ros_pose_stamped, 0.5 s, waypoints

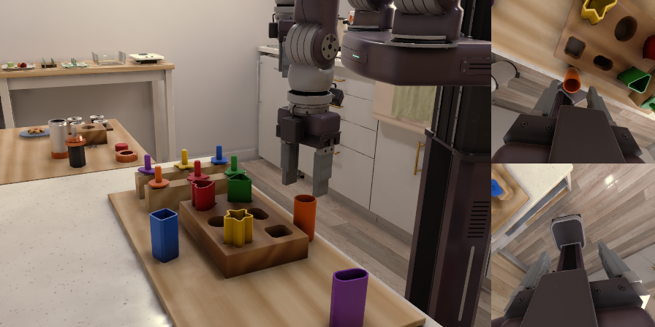R 284 -97 241, 0 0 -100, 0 -100 0, 94. L 294 367 116, 0 0 -100, 65 -76 0, 58. Base. Camera 406 1091 397, -2 -95 -32, -100 2 1
right_pose: {position: {x: 0.2837, y: -0.0973, z: 0.2408}, orientation: {x: 1.000, y: 0.000, z: -0.001, w: 0.001}}
right_gripper: {position: 0.0940}
left_pose: {position: {x: 0.2940, y: 0.3674, z: 0.1163}, orientation: {x: 0.939, y: 0.344, z: 0.001, w: 0.001}}
left_gripper: {position: 0.0580}
base: {forward: 0.0000, left: 0.0000, turn_left: 0.000}

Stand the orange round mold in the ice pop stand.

right_pose: {position: {x: 0.2842, y: -0.0976, z: 0.2406}, orientation: {x: 1.000, y: 0.000, z: -0.001, w: 0.001}}
left_pose: {position: {x: 0.2910, y: 0.3674, z: 0.0752}, orientation: {x: 0.939, y: 0.344, z: 0.001, w: 0.002}}
